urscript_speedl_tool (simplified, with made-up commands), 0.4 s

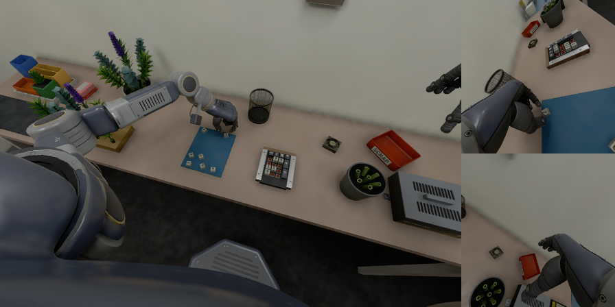R 443 303 299, 0 100 0, 30 0 95, 96, tips 15 -12 123, 21 106 124, 4 106 125, -13 107 122, -28 104 102. L -16 573 443, 0 100 0, -100 0 -10, 9, tips 15 -29 124, 15 -64 125, 7 -43 75, -10 -40 66, -21 -39 60. Base. Head 17 59. Camera 1467, 0 86 52, 100 0 0

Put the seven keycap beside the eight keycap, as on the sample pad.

right: speedl(in_tool([0.000, 0.000, 0.000, 0.00, 0.00, 0.00]), a=5)
right: rq_move(0)
right: set_thumb([0.000, 0.000, 0.000])
right: set_index([0.000, 0.000, 0.000])
right: set_middle([0.000, 0.000, 0.000])
right: set_ring([0.000, 0.000, 0.000])
right: set_little([0.000, 0.000, 0.000])
left: speedl(in_tool([0.004, 0.001, 0.022, 0.00, 0.00, 0.00]), a=5)
left: rq_move(231)
left: set_thumb([0.000, 0.000, 0.000])
left: set_index([0.000, 0.000, 0.000])
left: set_middle([0.000, 0.000, 0.000])
left: set_ring([0.000, 0.000, 0.000])
left: set_little([0.000, 0.000, 0.000])
set_base([0.000, 0.000, 0.000])
set_head([0.00, 0.00])
